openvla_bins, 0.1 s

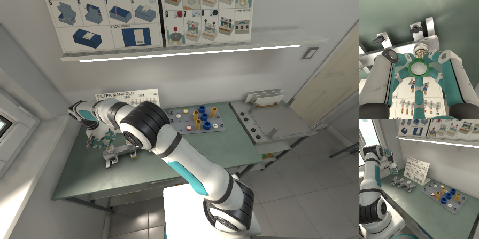R -422 127 747, 1 66 75, -68 -55 49, 37, tips 0 -28 146, 26 -8 146, 16 21 147, -15 22 147, -26 -9 146. Base. Camera 816, 0 -66 -75

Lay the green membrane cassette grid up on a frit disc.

128 128 128 128 128 128 36 128 128 128 128 128 128 128 128 128 128 128 128 128 128 128 128 128 128
